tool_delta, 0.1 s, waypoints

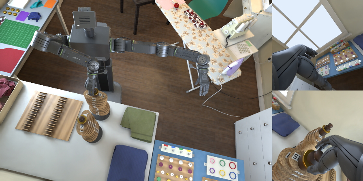R -202 1070 488, 0 100 0, -25 0 -97, 53, tips 12 6 105, 20 72 106, 6 72 106, -8 35 53, -19 34 48. L 509 1009 495, 3 95 -30, -8 30 95, 81, tips 13 10 103, 18 -89 104, 3 -90 105, -11 -90 102, -24 -88 86. Base. Camera 1569, 7 90 42, 100 -8 0

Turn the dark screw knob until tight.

R500500487500500500508t500496500i500504500m500505500r500500500l500500500 L500500500499500501500 B500499500
